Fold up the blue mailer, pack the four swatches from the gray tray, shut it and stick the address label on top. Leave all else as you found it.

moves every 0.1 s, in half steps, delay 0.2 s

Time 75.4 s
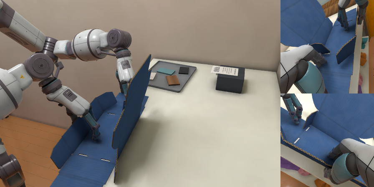C532 R439637407487599504593514465045t525564647i530625655m506632654e340592331 L478641459502600498467502594118t523508652i530370654m506369654e375611532

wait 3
R503524501508500523500e514492508
R508520498512500530500e527474508 Lt501500500m502502501
R512516498515500540500e541460507 Lt501500500
R514514497517500543500e547452511
R512516498516500541500e542460513 Lt500499500
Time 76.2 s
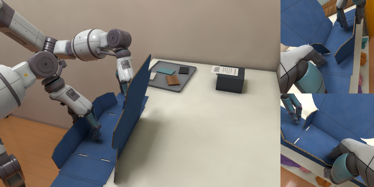C532 R440636407480598507592521466044t525564647i530625655m506631654e343588331 L478641459502600498467502594118t523508652i530370654m506369655e375611532

R508518498513500536500e532474517 L500516500t500499500
R503522501e518492515 L500508500t500499500
R496526502511500519500e504504511 L500496500
R494526501m501504500 L502486499
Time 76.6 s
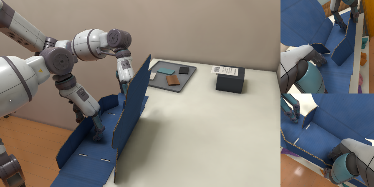C532 R442633406464593511586538467043t525563648i530625655m505627654e352578331 L478641459502600498466502594117t522507652i530370654m506369654e375611532

Rm501508500 L502474499t500503501m500501500
Rm502510499 L496444502t499505500m499499499
L485418506m498499499
Rm502508500 L465414510501498502500t499504499
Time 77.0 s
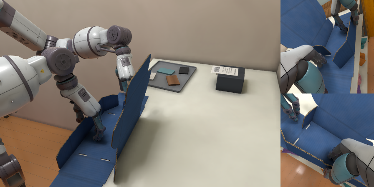C532 R442633406463592512586539467044t526562648i530625655m505627654e353577331 L478636459500600500467500594118t522509653i530370654m507371655e376610533

Rm502506500 L445428517501496502500e472494520
L425460521501494502500
L411490524501492502500
Rm500501502 L403504526499490503500
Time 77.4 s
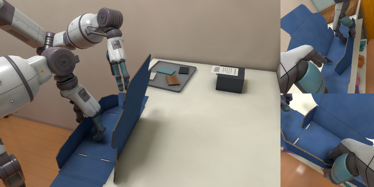C532 R442633406462592512586540467044t526563648i530625655m506628652e353577331 L468618462501600500465500594119t521514652i530370654m506370654e375606537

Ri501507497m500498503 L401506527499490503500
Rm500495504 L401506527501490502500e382508501
Rm500493504 L404506525501490502500
Ri500507497m501493504 L419506519499492503500
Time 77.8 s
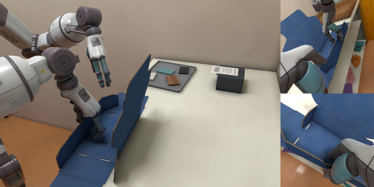C532 R442633406462592513586540467044t526563648i530626655m505628652e353577331 L447618467501600500458500591119t521514652i530370654m506370654e353609540

Ri500505499m501494504 L441506517499494503500
L470504508
hold
Ri500498501m501508500 L504504500
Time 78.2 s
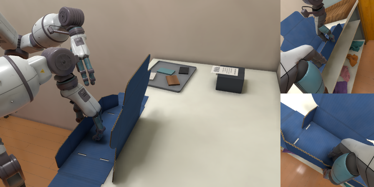C532 R442633407462592512586540467046t526561649i530629654m505625654e353577332 L432618471501600500454501589119t521514652i530370654m506370654e331609539

Ri499493502m501511499
Ri499493502m502514498
Rm502515497 L502502499
R496528500504500511500i500493502 L508514498
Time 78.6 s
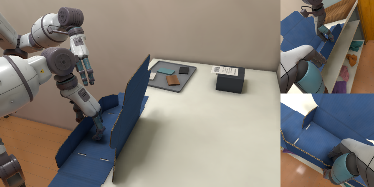C532 R442633407462592512586540467046t526561649i530629654m505626654e352577331 L431618472500600500453500588119t521514652i530370654m506370654e330608540

R494530501503500505500m503513498 L518536499
R489534501502500504500 L530560500501502502500e503514485
R489534501502500504500i500507498m499497504 L538578499e506520478
R491534500503500505500i501512496m497493504 L548576492
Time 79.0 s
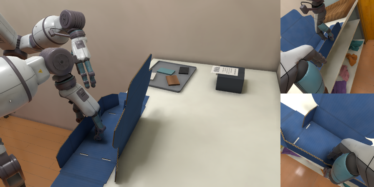C532 R442634407465593512587537467043t526564647i530623656m507631652e352578331 L432621472500600500453500588119t521514652i530370654m506370654e330609539

R495532498505500509500m496493504 L557556482
Ri500503499m496493504 L560530476
Ri500502499 L561512473
R492530498m498493504 L557504466502500499500e564514483
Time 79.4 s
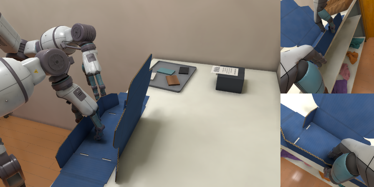C532 R441634407471595510589531467045t526565647i530628654m505631653e350578330 L443636469499600500454499589119t521514652i530370654m506370654e335613535

L554500461504498500500e565516480
L551498456505494502500
L549498457505494502500
L537496452506492503500m500499500
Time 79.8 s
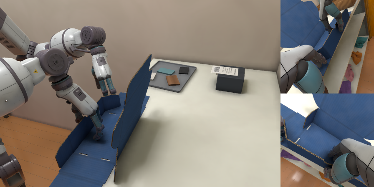C532 R441634407471595510589531467045t525564647i530630653m504629654e350578329 L454637462499600502453497588119t521514652i530370654m506370654e349615532

L515498444507486505500
L491498439510482506500e526520465
L474500441510478506500
L462500448508476507500i500498499
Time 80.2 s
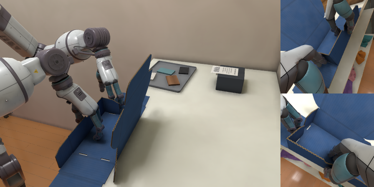C532 R441634407471595510589531467044t525564647i530630653m504628654e350579329 L460636453495600506448492585119t521514652i530371654m506370654e362617528

L455502456506476506500
L457502467505478504500
L463502479504482503500
L475502488501490502500
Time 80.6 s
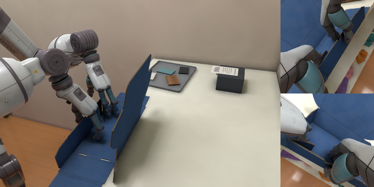C532 R441634407471595510589531467044t525564647i530630653m504628654e350579329 L450636442489599512433484572119t521514652i530370653m505370654e361622520

hold
L507504501500504500500
L520504507500508500500i501501500
L530496513500512500500
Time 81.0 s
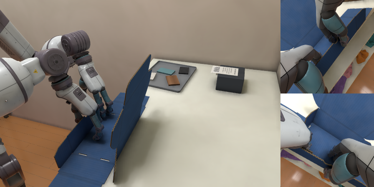C532 R441634407471595510589531467046t525563647i530630653m504628654e350579329 L446636440487599511428483567119t521514652i529369653m506370654e357624518

L537480518499516498500i500502501e535486513
L535454517497512499500i500501500
L520430512i500503501
L509424509500502500500i500501500
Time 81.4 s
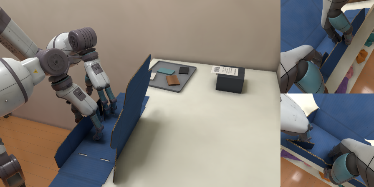C532 R441634407471595510589531467046t525563647i530630653m504628654e350579329 L451633442489599512434484573119t521514652i530370653m506370654e362622520

L504438507i500503501
L504460503i500499500
Li500498500
hold
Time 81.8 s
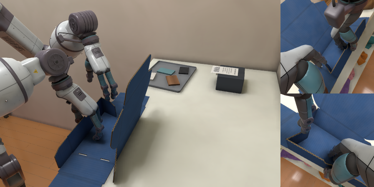C532 R441634407471595510589531467045t525563647i530630653m504628654e350579329 L453619444490599512435485575119t521514652i530372654m506370654e372618522

hold
hold
hold
hold
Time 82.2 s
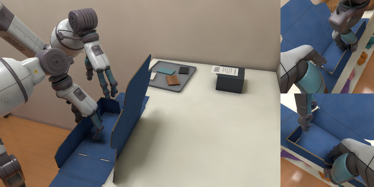C532 R441634407471595510589531467045t525563647i530630653m504628654e350579329 L453616445490599512435484575119t521514652i530370654m505370654e374618522

L504502500
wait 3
L501504506494500497500
L496506514484500491500
L492506523474500487500e407526490
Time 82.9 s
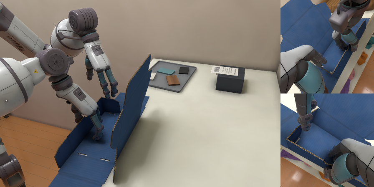C532 R441634407471595510589531467045t525563647i530630653m504628654e350579329 L453616445490599512435484575119t521514652i530370654m506370654e374618522

L489506529469500485500e390528483
L488508532468500483500e384524480
L488510532468500483500
L488512532468500483500e392506487
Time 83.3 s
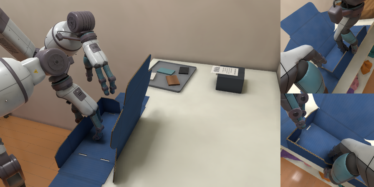C532 R441634407471595510589531467045t525564647i530630653m504627654e350579329 L452617448498600494435503576119t521514652i530370654m506369654e356622520

L490512531466498484500e397484516
L490512531466498484500e401466541
L490512531467500482500e410458548
L491514530467500482500e419458540
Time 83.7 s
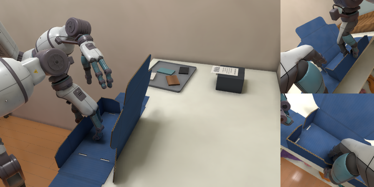C532 R441634407471595510589531467045t525564647i530630653m504627654e350578329 L449618454511595470437529572119t521514652i530370654m506369654e333623519

L495516523465500483500e436464529
L502524517465500483500e452478513
L510530510466500484500e469506476
L516536505466500484500e485536435
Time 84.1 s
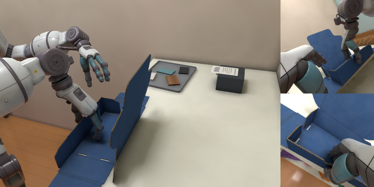C532 R441634407471595510589531467045t525564647i530630653m504627654e350579329 L447619459523583448442554561119t521514652i530370654m506369654e316615528

L521538497466500484500
L524542494466500484500
L524540494466500484500
L524542494468500483500
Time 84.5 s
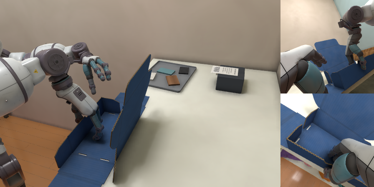C532 R441634407471595510589531467045t525564647i530630653m504627654e350578329 L449625460532563429451575545119t521514652i530370654m505369654e312620517

L527540494468500483500
L532538492469500485500
L539536488473500488500
L549522485483500494500
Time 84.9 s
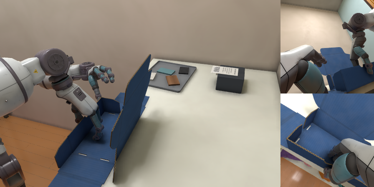C532 R441634407471595510589531467045t525564647i530630653m504627654e350578329 L454632458539539416462589523119t521514652i530370654m506369654e318630497

L552506483
L548490487499502503500
L539476492499502503500
L526462497496504505500
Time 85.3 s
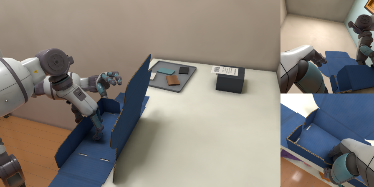C532 R441634407471595510589531467045t525564647i530630653m504627654e350578329 L464635455541523412468594510119t521514652i530370654m505369654e329635488

L515452498491506505500e512498518
L510450497486508508500
L511452491479512512500t500498501
L513462486476516515500t500497501
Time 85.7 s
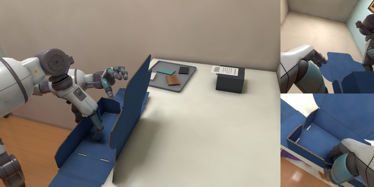C532 R441634407471595510589531467045t525564647i530630653m504627654e350578329 L469627454537521410465593508119t522516651i530370654m505369654e335635490

L513474482476518518500t500495502
L511486478477518520500t500494502
L512494473481518520500t500493502
L512502468496512523500t500493503
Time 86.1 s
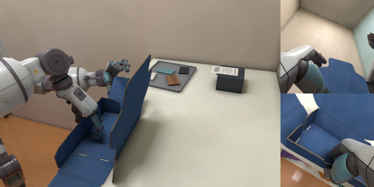C532 R441634407471595510589531467045t525564647i530630653m504627654e350579329 L470618452525510404456590497119t521518650i530370654m505369654e339635492

L511510466515506526500t501493502e490484549
L509520470525500525500e486478565
L508524473529498520500t500497501
L504524477533496509500
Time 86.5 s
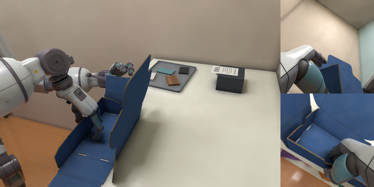C532 R441634407471595510589531467045t525564647i530630653m504627654e350578329 L471618445514510402441580500119t522512652i530370654m505369654e341633497

L500516484535494497500t500502500
L497510490534494488500t500503499
L495506496533496482500t500504499
L496506497532498480500t500504499
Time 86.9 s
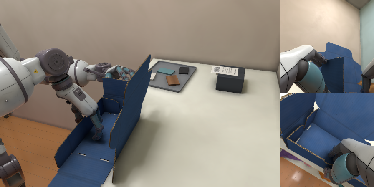C532 R441634407471595510589531467045t525564647i530630653m504627654e350578329 L472623441514534407435574517119t522509653i530370653m505369654e339628510

L496504497533498482500
L499502498532500480500
L500498500532504480500e510478543
L500498500532506480500
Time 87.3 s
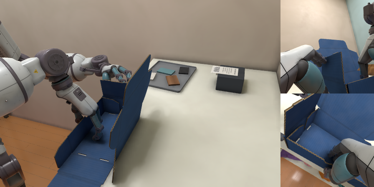C532 R441634407471595510589531467045t525564647i530630653m504627654e350578329 L471624441523553418445576534119t522514652i530369653m505369654e338625517

L500498500531508481500i500502501
L505498497525516484500i501502501
L511502496521524488500
L517504493518530490500
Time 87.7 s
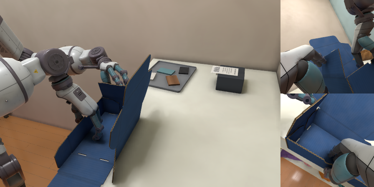C532 R441634407471595510589531467045t525564647i530630653m504627654e350579329 L470624442529567431458573553119t522514652i529370653m506369654e340620525

L519506494514534492500
L520508491513536495500
L522510490511536499500
L525512488510538501500i502500500
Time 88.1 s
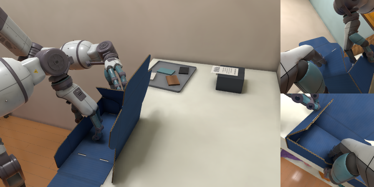C532 R441634407471595510589531467045t525564647i530630653m504627654e350579329 L472624441522573435477568569119t522514652i529371654m506369654e354616531

L526516485509536504500e600468507
L524514489506530503500e583470502
L518512492505522504500
L511508494504512503500
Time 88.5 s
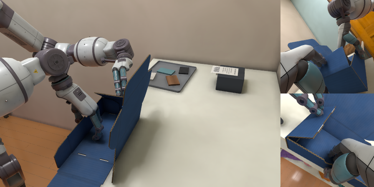C532 R441634407471595510589531467045t525564647i530630653m504627654e350579329 L476626439504577436497564577119t522514652i530371654m506369654e374611532

L505506497503504501500
Li499499500
hold
Lt500499500
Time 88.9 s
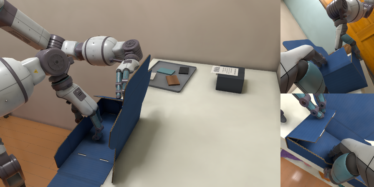C532 R441634407471595510589531467044t525564647i530630653m504627654e350578329 L477627438496577437505563577119t522514652i531371654m505369654e382608532

Lt501494501
Lt503482503m500501500
Lt503471504
Lt503471503
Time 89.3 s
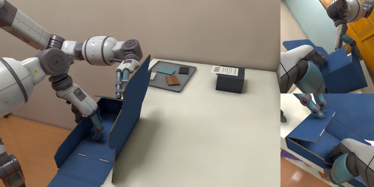C532 R441634407471595510589531467044t525564647i530630653m504627654e350578329 L477627438497578437504563577119t522512652i531369653m506369654e382608532

Lt503472500
Lt503471497i500501500
Lt503472495
Lt503475495
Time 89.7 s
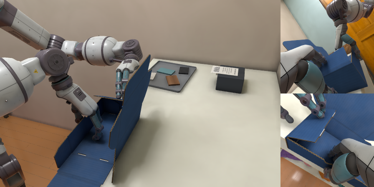C532 R441634407470595510589531467044t525564647i530630653m504627654e350578329 L477627438497578437504563577089t526479656i531369653m506369654e382608532

Lt503479495m501500500
Li499502501m500499500
Lt501492498
hold
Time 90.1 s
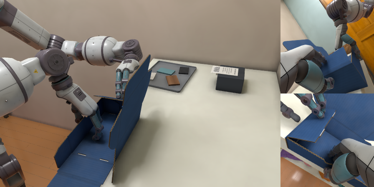C532 R441634407470595510589531467044t525564647i530630653m504627654e350578329 L477627438497578437504563577060t529450651i531369653m506369654e382608532

Lm500501500
R493532499505502513500 Li500501500
R491534500505502509500
R488536500503500505500 L507506496504504500500
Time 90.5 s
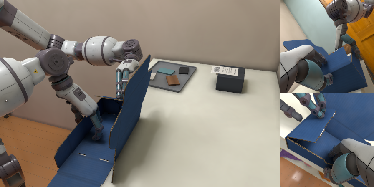C532 R441634407470595510589531467044t525564647i530630653m504627654e350578329 L477627438497578437504563577050t531439649i530370653m506369654e382608532

R488536500503500505500 L510508492509510500500
R489536501504502507500 L514510488515516498500
L517512486520520498500
R493532499 L517512486524520498500
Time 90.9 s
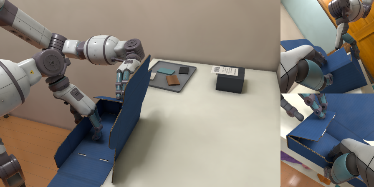C532 R441635407476597508591525466043t526565647i530630653m504627655e348579328 L478628437494580440509560579049t531439649i530370653m506370654e385607532

L516510487528518496500
L512512489528516493500
L510512490530516492500
L509520491530512492500
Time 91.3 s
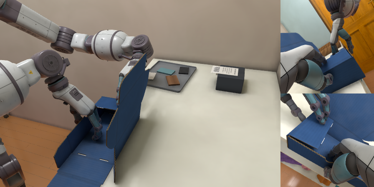C532 R440636407477597507591524466043t526565647i530630653m504627655e348580328 L480630436489589456522546586049t531439649i530370653m506370654e398599532

L506530490532506492500
L502538492526502493500
L503534494514500497500
L504524498506500499500
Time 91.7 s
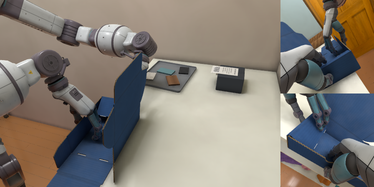C532 R440636407477597507591524466043t526565647i530630653m504626655e348580328 L481634435492597476531525592049t531439649i530370653m506370654e408590534

hold
L504506498
hold
Li500503502m500502501
Li500507502m500516501
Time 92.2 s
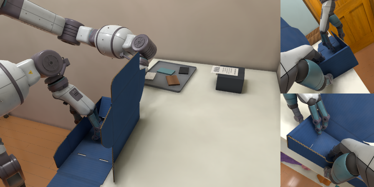C532 R440636407477597507591524466043t526565647i530630653m504626655e348580328 L481638435493598480531521593049t531439649i530370653m506369654e409589533

hold
hold
Li500499499
Lm500503501
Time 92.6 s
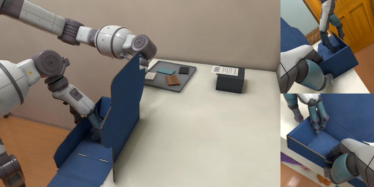C532 R440636407477597508591524466043t526565647i530630653m504626655e348580328 L481638434493598480531521593040t531439649i530378656m506379655e409589533

Lm500502500
Lt500499499
Lt500500499m500502500
Lt500501500
Lt499499499
Lt500499500
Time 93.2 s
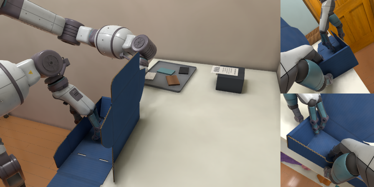C532 R440636407477597508591524466043t526565647i530630653m504626655e348580328 L481638434493598481531520593037t531439648i530381657m506382655e409589533

Lt500500501
Li500495498m500500499
Li500493498m500516499
hold
hold
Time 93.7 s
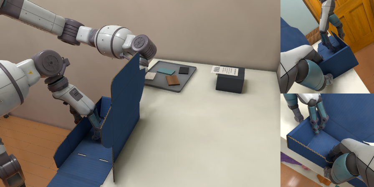C532 R440636407477597508591524466043t526565647i530630653m504626655e348580328 L481638434493598481531520593038t530439649i530381657m506382655e409589533

Lt499499498
Lt497501499
Lt495503499
Lt497499498
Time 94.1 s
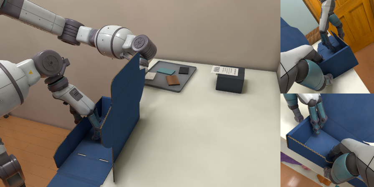C532 R440636407477597508591524466043t526565647i530630653m504626655e348580328 L481638434493598481532520593033t530439648i530378656m506393655e409589533

Lt501499500
Lt504498501
hold
Lt503500501
Lt501499500
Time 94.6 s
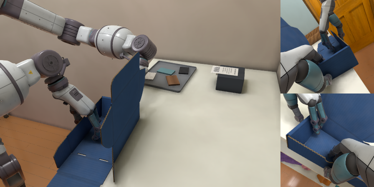C532 R440636407477597508591524466043t526565647i530630653m504626655e348580328 L481638434493598481532520593033t528439648i530378656m506393655e409589533

Lt499497498i500493498m500501500
Li501493498m500512500
Lt497498498i501512503
Lt496499498i502516504
Lt495498497i501516503
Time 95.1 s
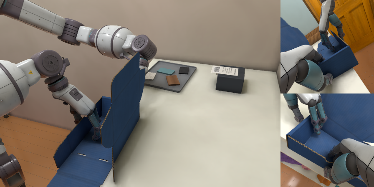C532 R440636407477597507591524466043t526565647i530630653m504626655e348580328 L481638434493598481532520593034t530438648i530375655m506393655e409589533

Lt496496497i500517502
Lt498493496i499517501
Lt499491496i499516500
Lt499489496i499517500
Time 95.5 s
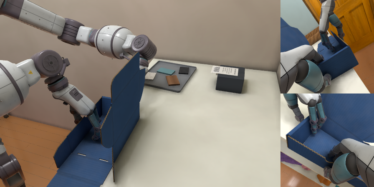C532 R440636407477597508591524466043t526565647i530630653m504626655e348580328 L481638434493598481532520593023t525438646i531393659m505398656e409589533

hold
hold
Lt497501502i499516499
Lt496501502
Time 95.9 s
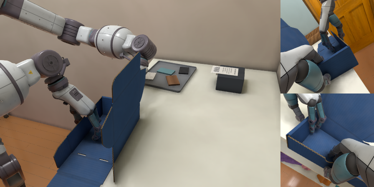C532 R440636407477597508591524466043t526565647i530630653m504626655e348580328 L481638434493598481532521593016t525437646i531401659m505400656e409589533

Lt496499501m500505499
Lt496498499i500493499m500511499
Lt497496497i500516498m499507502
Lt497497497i500518498
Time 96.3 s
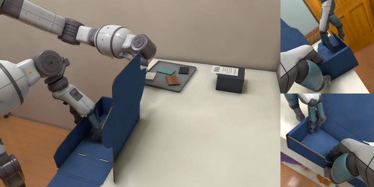C532 R440636407477597508591524466043t526565647i530630653m504627655e348580328 L481637434493598481531520593014t523439649i531405659m505403655e409589533

L505506502i500517499m500507501
Lt498495497
Lt499492496m500504500
Lt499489494
